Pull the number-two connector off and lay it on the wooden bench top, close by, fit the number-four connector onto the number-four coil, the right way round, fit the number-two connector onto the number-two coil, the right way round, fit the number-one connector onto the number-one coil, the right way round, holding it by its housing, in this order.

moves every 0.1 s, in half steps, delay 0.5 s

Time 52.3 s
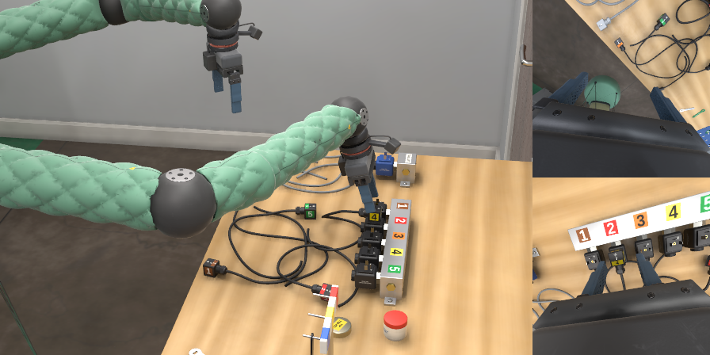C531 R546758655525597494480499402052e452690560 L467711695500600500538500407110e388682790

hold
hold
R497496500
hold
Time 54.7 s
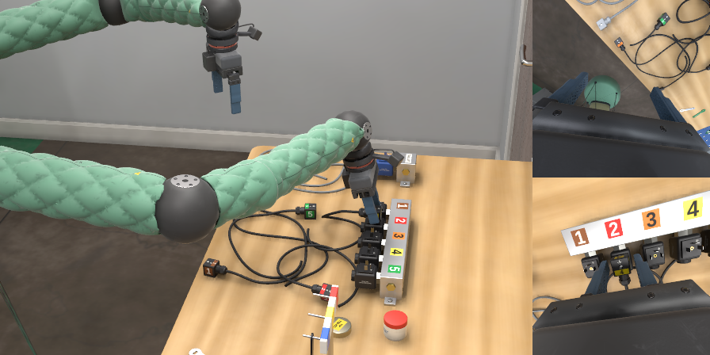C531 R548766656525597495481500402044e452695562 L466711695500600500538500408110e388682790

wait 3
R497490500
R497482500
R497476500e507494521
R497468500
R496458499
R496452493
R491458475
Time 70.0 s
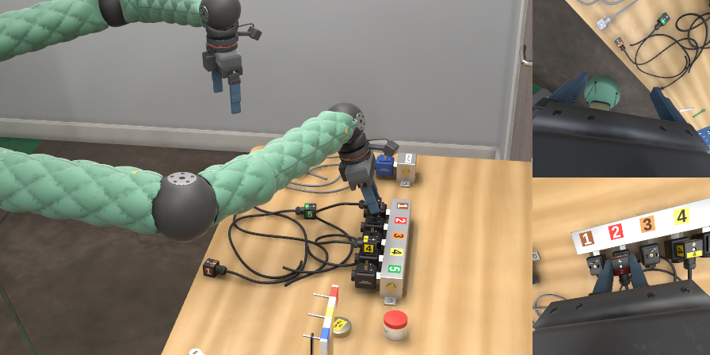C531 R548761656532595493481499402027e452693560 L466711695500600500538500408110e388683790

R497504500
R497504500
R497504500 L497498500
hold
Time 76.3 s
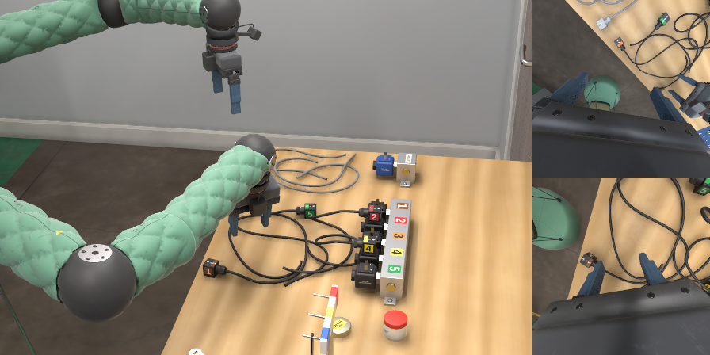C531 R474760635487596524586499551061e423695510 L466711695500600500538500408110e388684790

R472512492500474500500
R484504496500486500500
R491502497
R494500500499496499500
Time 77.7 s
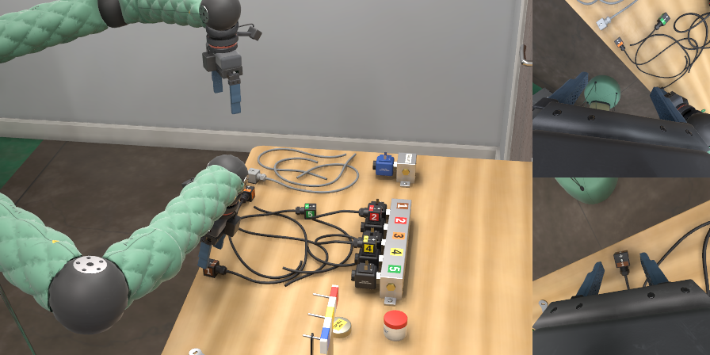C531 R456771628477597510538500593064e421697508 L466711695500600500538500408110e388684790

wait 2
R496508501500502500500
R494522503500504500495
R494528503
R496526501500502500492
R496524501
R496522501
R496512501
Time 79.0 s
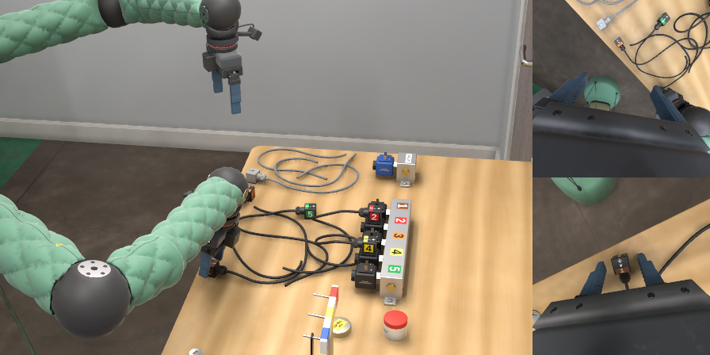C531 R456779629476597510540500592056e422700509 L466711695500600500538500408110e388684790

R497496500500500500460
R497496500500500500460
R499496501500500500472
hold
hold
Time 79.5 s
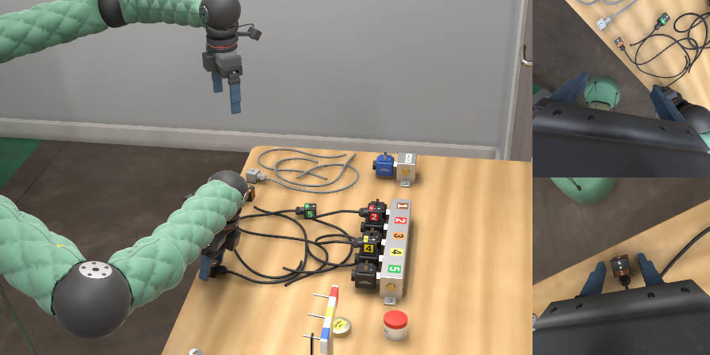C531 R456780629476597510540500592050e422700509 L466711695500600500538500408110e388684790

hold
R499484499500502500500
R497470494500506500500
R497456480500514500500
R498446465500524500500e471480469
R500428450500534500500
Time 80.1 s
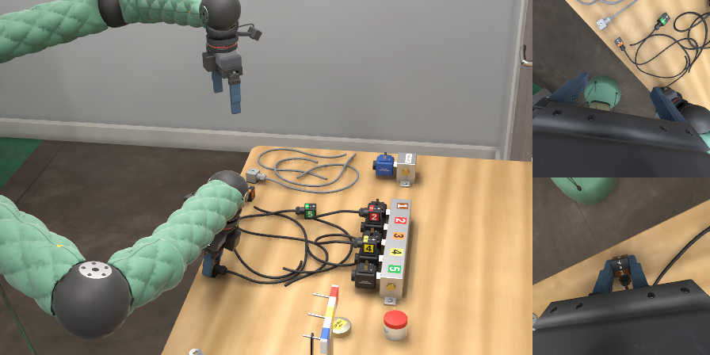C531 R456780629476597510540500592027e422700509 L466711695500600500538500408110e388684790

R505416443500542500500
R517416447500548500500
R532422461500552500500
R542436477499556501500
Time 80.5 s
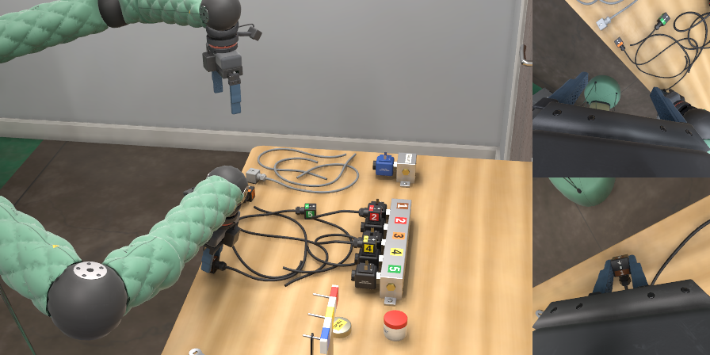C531 R456774626477597512546500589027e417697504 L467711695500600500538500407110e388684790

R547452492499560501500
R551464502499562499500
R558468509499564499500e519490515 Le507504490
R563472516500562500500e530490523 L496496501
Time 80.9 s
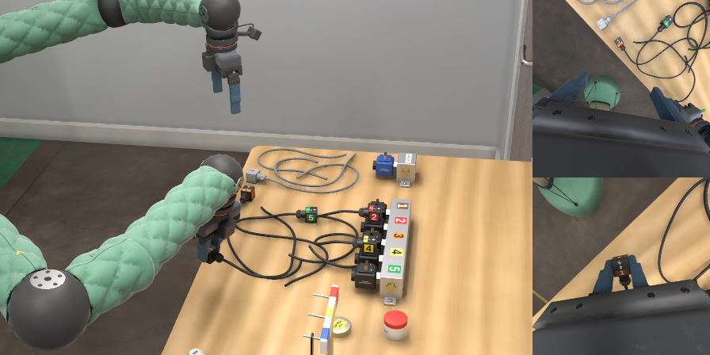C531 R459758615482596519571500570027e406693494 L466711695500600500538500408110e388684790

R568476521500564497500e537494530
R571482527500564497500e542498535
R570486528499564499500e546498539
R568488530500564500500e550498546
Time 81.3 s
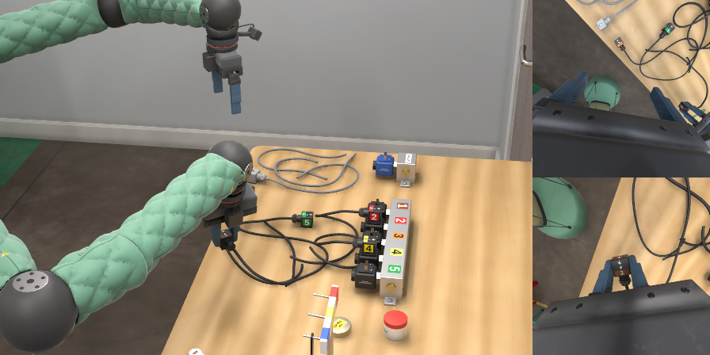C531 R469749613491597524594500533027e406691494 L467711695500600500538500407110e388684790

R567490534501564499500e550494549
R567492537500562497500e553498551
R567494540499560499500e558500558
R574498550500556500500e565500571
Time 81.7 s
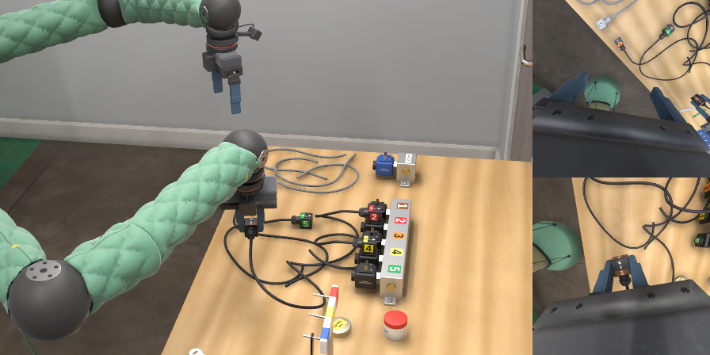C531 R484745618503597526599500487027e413690500 L466711695500600500538500408110e388684790

R582502556500552497500e571500585
R585508565499550499500e575500598
R581510569499550499500
R578510572500548497500
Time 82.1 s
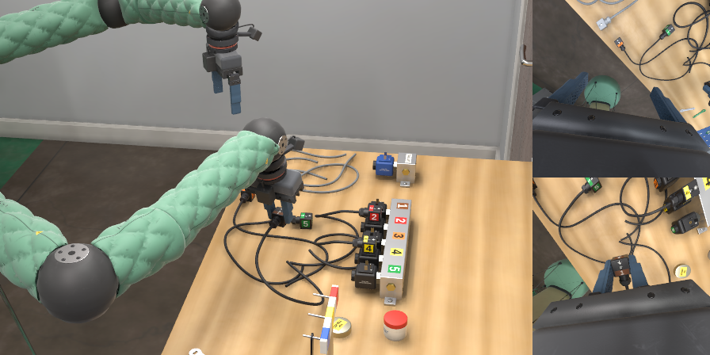C531 R499744625514597521583500445027e423689509 L467711695500600500538500408110e388683790

R574514574500548497500
R572514572501550499500e560508613
R571516574500550500500e556510621
R572518575499550499500e555512633
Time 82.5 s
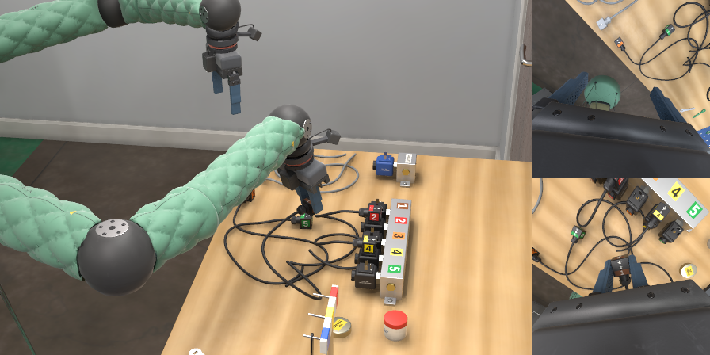C531 R517746637520597514556500417027e436688527 L467711695500600500538500408110e388683790

R571522574499550499500e546516633
R565520565500548497500e542520629
R553522554500542497500e532522620
R530524535500524497500e521520584
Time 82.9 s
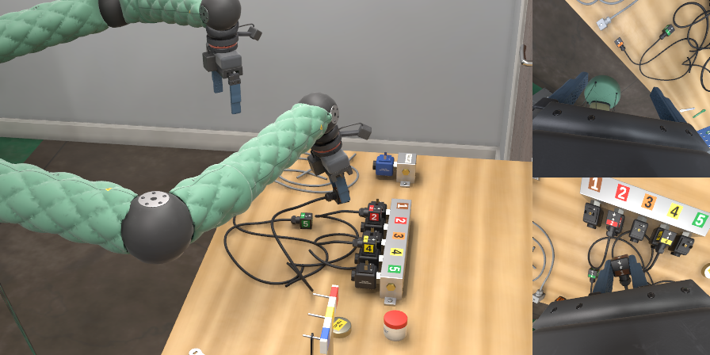C531 R533749652524597506523500403027e448688548 L467711695500600500538500408110e388682790

R513522518 L496496499
R501514501
R499506501500500500500
hold
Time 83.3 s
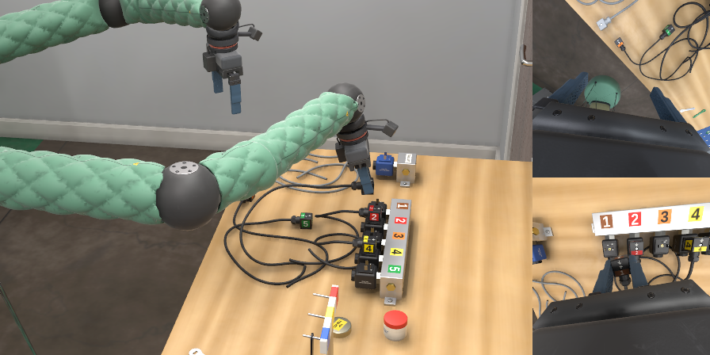C531 R547755667525597497488500401027e455690571 L467711695500600500538500408110e388683790

R497500503
hold
hold
hold
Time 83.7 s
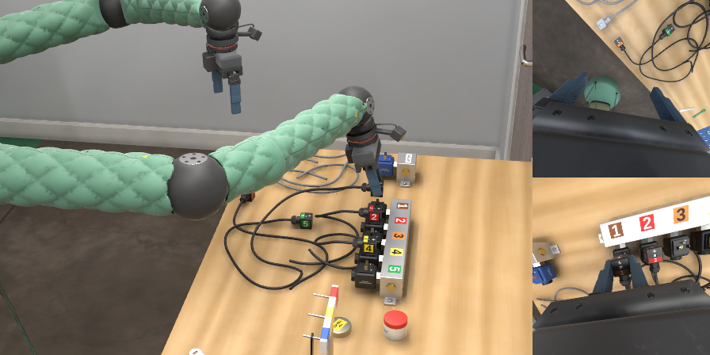C531 R551759670526597495481500402027e456692575 L466711695500600500538500408110e388683790

L496496501
hold
hold
R496494501
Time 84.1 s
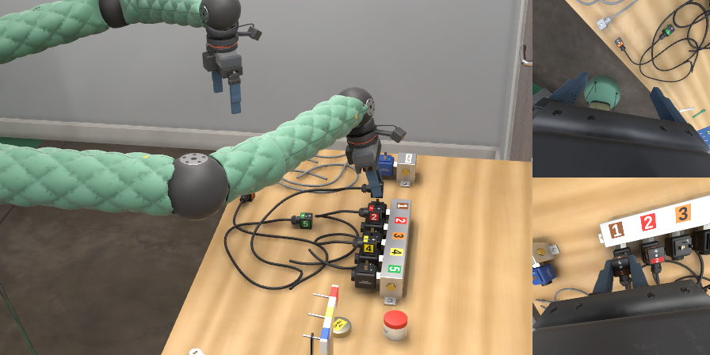C531 R551760671525597495481500402027e456692576 L467711695500600500538500408110e388683790

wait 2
R497496500
hold
R497500500
R497504500500500503500
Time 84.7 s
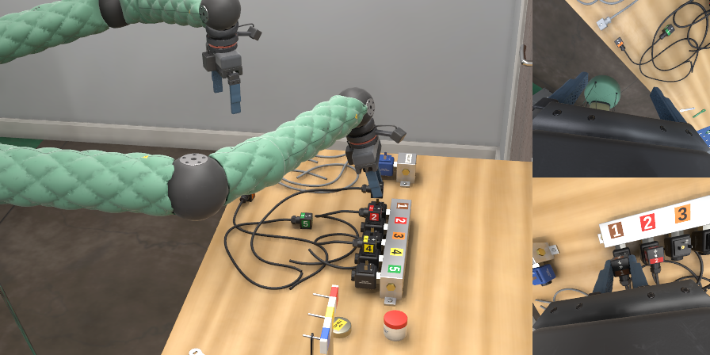C531 R551760670525597495481500402027e456692575 L466711695500600500538500408110e388683790

R497508500 L497498500
R496508501
R497508500
R497506500
R497504500
R496502501
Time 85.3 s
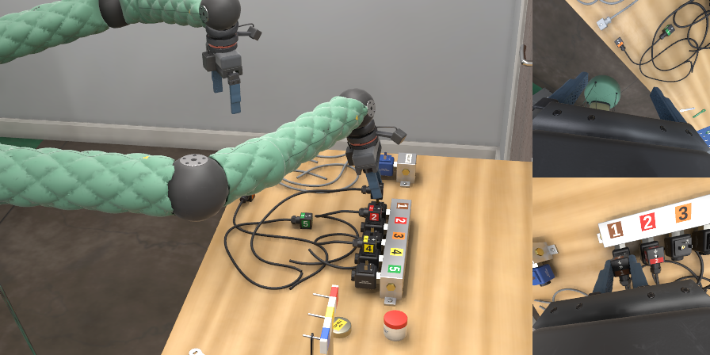C531 R551761670524597495481500402027e456693576 L466711695500600500538500408110e388683790

R497502500
R496506501
R496506501
hold
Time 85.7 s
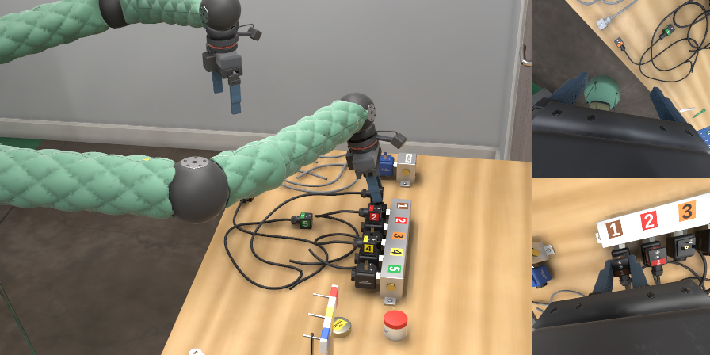C531 R551764670524597495481500402027e456694576 L466711695500600500538500408110e388684790

L497496500
hold
hold
R494508500
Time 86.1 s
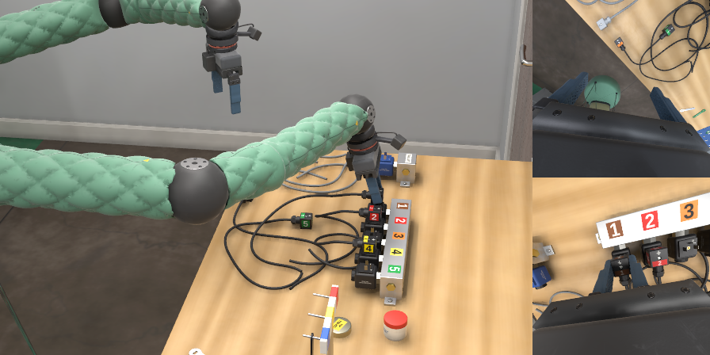C531 R551764670525597495481500402027e456695576 L466711695500600500538500408110e388684790

R494516500
R494522500
R496524499
R496526499
R496528499
hold
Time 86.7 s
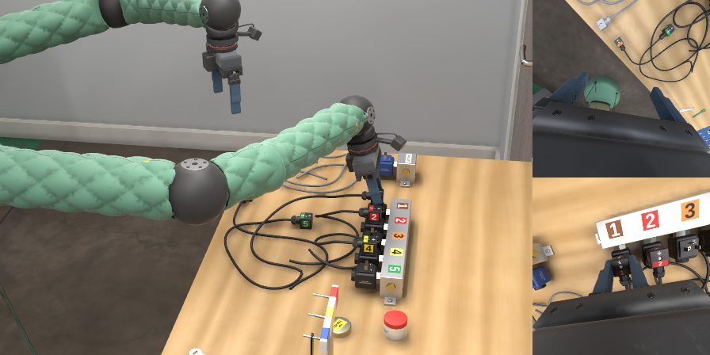C531 R551765670525597495481500402027e456695576 L466711695500600500538500408110e388683790

hold
R496508499
R496496499
R494492500
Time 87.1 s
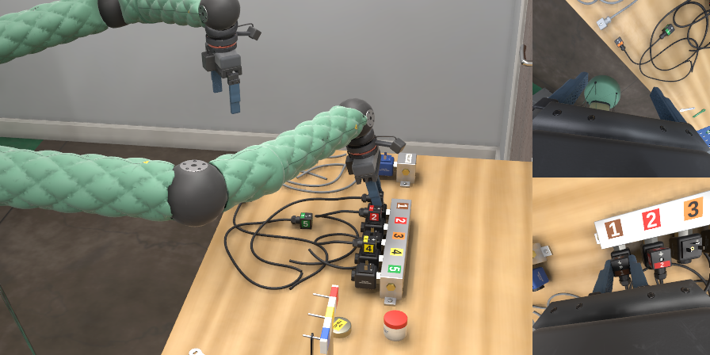C531 R551767670525597495481500402027e456696576 L466711695500600500538500408110e388684790

R494490500
hold
hold
hold
hold
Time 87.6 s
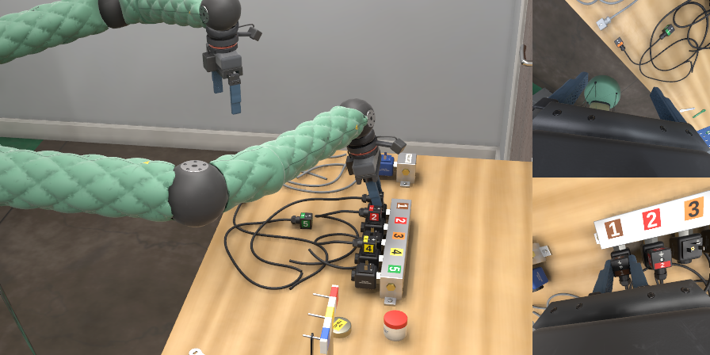C531 R551767670525597495481500402027e456696576 L467712695500600500538500408110e388684790

R494494500499500501525
R494496500
R497496500
R499498501
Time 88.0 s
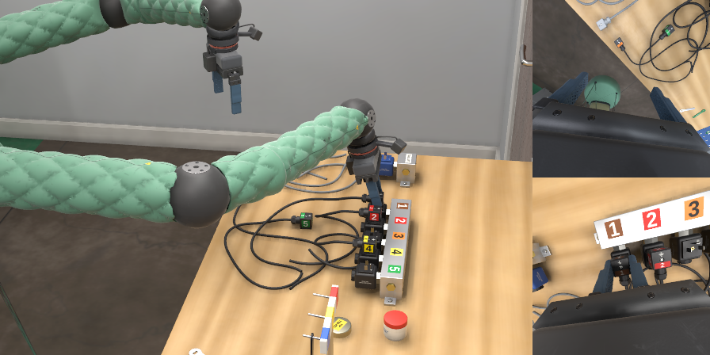C531 R551767670525597495481500402027e456696576 L467711695500600500538500408110e388683790

hold
hold
hold
hold
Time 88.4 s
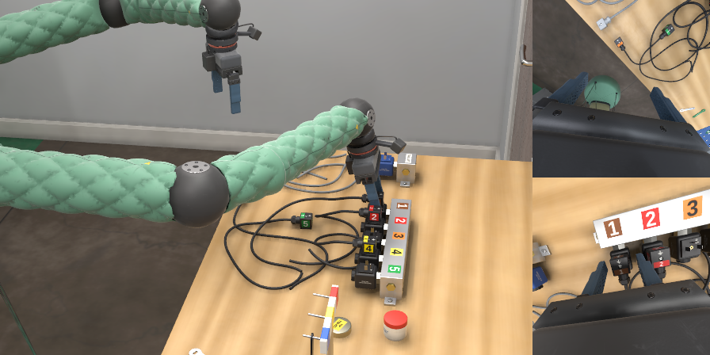C531 R551766670524597495481500402052e456696576 L466711695500600500538500407110e388683790

R497476500e505496521
R496454501e503486520 Le506508494
R492432509e503482520
R483424520e505476524
R465434542e505486532
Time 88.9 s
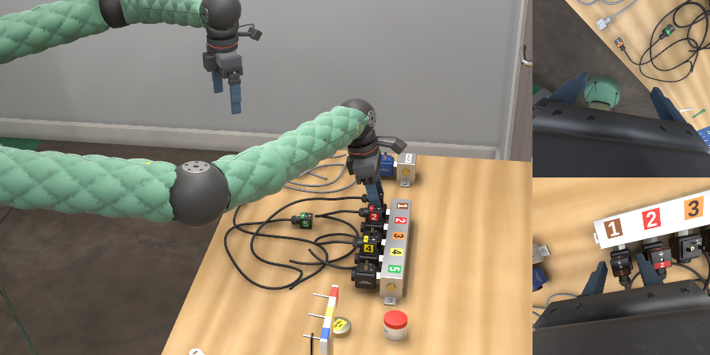C531 R551767670524597495481499402052e456696576 L467711695500600500538500408110e388683790

R453440560e506484542
R446452570e507486548
R446454573
R449452567
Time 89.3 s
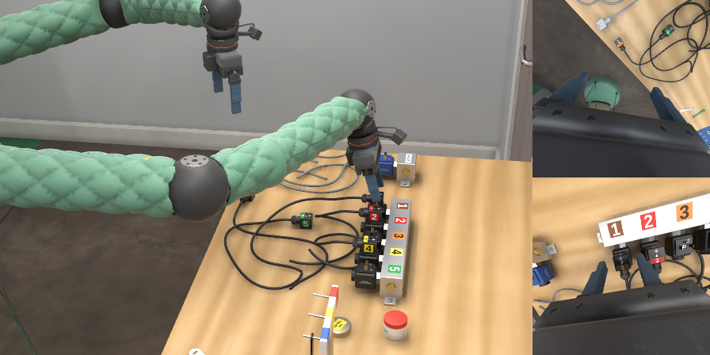C531 R550757671524597495481500402052e456690576 L467711695500600500538500408110e388683790

R454462556
R471476533
R482486519
R492492509
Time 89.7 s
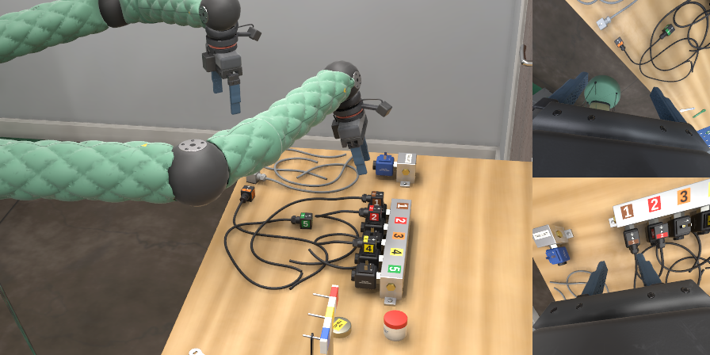C531 R541746683524597495481499402052e457685582 L466711695500600500538500408110e388683790

R493492507
hold
R496494504
hold
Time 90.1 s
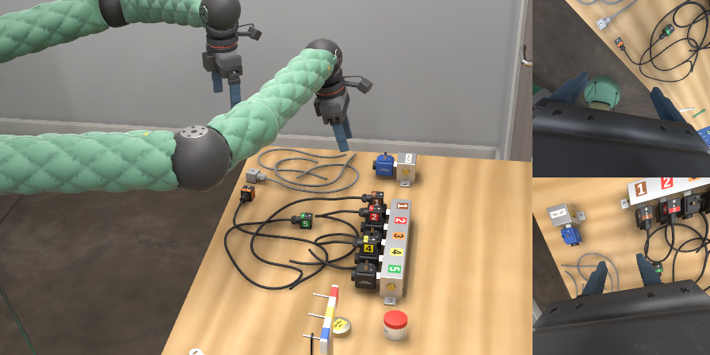C531 R533740693524597494481499402052e457683585 L466711695500600500538500407110e388683790

hold
hold
hold
hold
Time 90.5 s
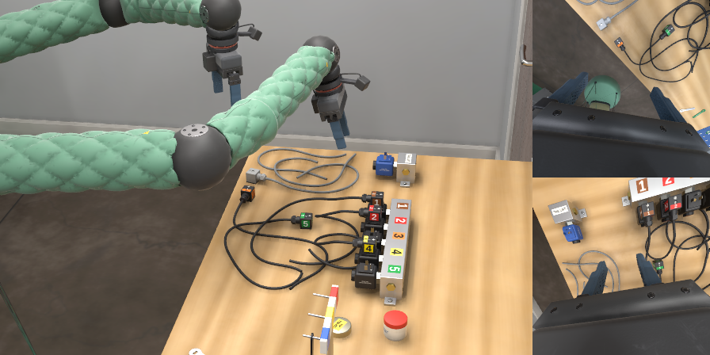C531 R533739694524597495481499402052e457683586 L466711695500600500538500408110e388683790

hold
hold
hold
hold
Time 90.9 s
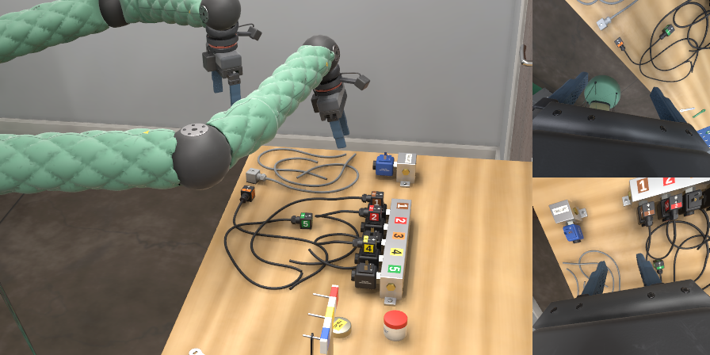C531 R533739694524597495481499402052e457683586 L466711695500600500538500408110e388683790

hold
hold
hold
hold
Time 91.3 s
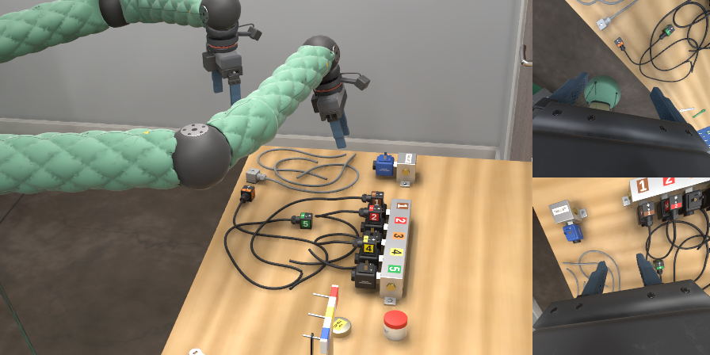C531 R533739694524597495481499402052e457683586 L466711695500600500538500408110e388683790

done
